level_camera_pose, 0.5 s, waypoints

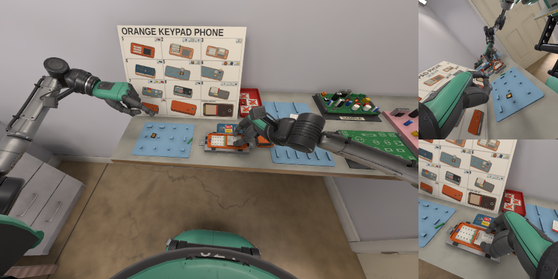R 86 397 300, -51 86 3, 8 2 100, 12, tips 16 28 124, 15 66 125, 6 44 70, -10 41 62, -22 40 56. L -242 358 370, 41 91 -2, -91 41 9, 0, tips 33 -78 95, 29 -110 122, 6 -40 64, -9 -38 59, -22 -38 55. Base. Head 5 46. Camera 430, -1 80 60, 100 1 0
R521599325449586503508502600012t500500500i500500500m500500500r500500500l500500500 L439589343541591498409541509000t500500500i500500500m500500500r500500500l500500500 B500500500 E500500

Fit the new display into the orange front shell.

R521600324449586503508502600000t500504499i500496499l501500500
